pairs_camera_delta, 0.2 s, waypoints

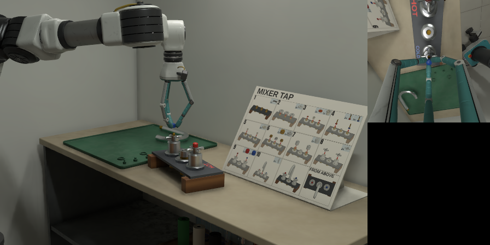R -33 6 1764, 0 97 24, -100 -2 7, 12, tips 0 -12 198, 11 6 199, -11 6 199. Base. Camera 571, 1 -97 -24

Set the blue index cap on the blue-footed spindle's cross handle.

position x=+2 y=+21 z=-1 rotation rx=+0.0 ry=-0.7 rz=+0.2 grip=-12 thumb thumb_x=+0 thumb_y=+6 thumb_z=-2 index index_x=-9 index_y=-5 index_z=-3 middle middle_x=+9 middle_y=-5 middle_z=-3 | base forward=+0 left=+0 turn_left=+0.0
